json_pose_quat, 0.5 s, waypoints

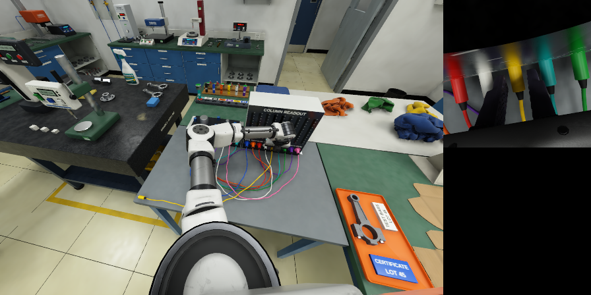R 775 -332 58, 40 -10 -91, -26 -96 -1, 24. Base. Camera 249 -6 671, 67 -5 -74, -8 -100 0
{"arm": {"position": [0.775, -0.332, 0.058], "rotation": [0.024, 0.969, -0.131, 0.210], "gripper": 0.024}, "base": [0.000, 0.000, 0.000]}

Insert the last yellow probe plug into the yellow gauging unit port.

{"arm": {"position": [0.740, -0.305, 0.104], "rotation": [0.010, 0.975, -0.064, 0.211]}}
